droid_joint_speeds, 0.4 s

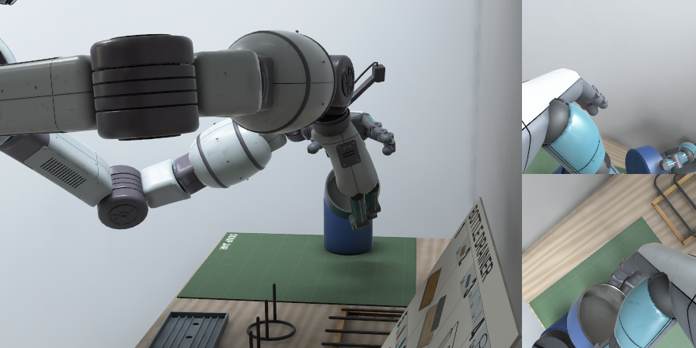R joints 130 47 -101 103 -85 60 -38, 785 -70 161, 14 84 -53, 23 -54 -81, 89, tips 21 2 153, 30 112 154, 6 111 154. L joints 70 31 -17 88 101 -60 27, 830 121 204, -21 -95 -23, -97 23 -7, 119, tips 22 14 152, 30 -130 153, 6 -130 155. Torso joints 399. Base. Camera 419 -1517 505, 14 97 -21, 99 -15 -2

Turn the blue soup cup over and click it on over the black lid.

[-0.28, 0.13, 0.24, 0.02, 0.24, -0.51, -0.17, 0.38, 0.003, 0.003, -0.003, 0.000, 0.000, 0.000, 0.000, 0.000, 0.000, 0.03, -0.04, -0.01, 0.08, -0.05, 0.07, 0.11, 0.00, 0.000, 0.000, 0.000, 0.000, 0.000, 0.000, 0.000, 0.000, 0.000, 0.000, 0.000, 0.000, 0.000]
